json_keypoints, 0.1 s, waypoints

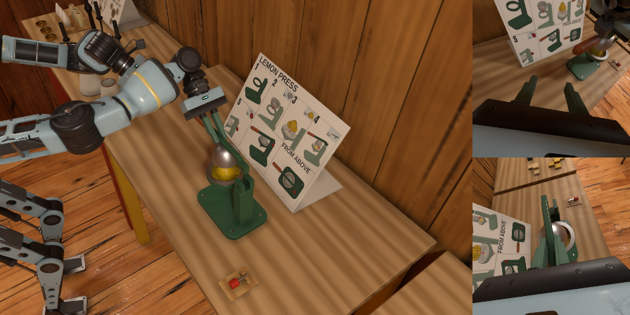R 714 -318 229, 22 -68 -70, -95 -31 0, 14. L 604 -87 227, 66 -38 -65, -49 -87 1, 54. Base. Camera 537 -1047 927, 20 66 -72, 95 -30 0
{"right": {"points": [687.5, -236.8, 312.9, 729.9, -312.7, 228.6, 697.7, -323.1, 228.5]}, "left": {"points": [524.3, -41.8, 304.8, 585.8, -119.4, 227.6, 621.9, -54.7, 226.8]}, "base": [0.0, 0.0, 0.000]}

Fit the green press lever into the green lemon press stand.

{"right": {"points": [682.6, -248.2, 308.4, 719.8, -326.2, 224.5, 700.8, -332.5, 224.4]}, "left": {"points": [524.2, -41.8, 304.8, 585.8, -119.4, 227.6, 621.8, -54.7, 226.8]}, "base": [0.0, 0.3, 0.000]}
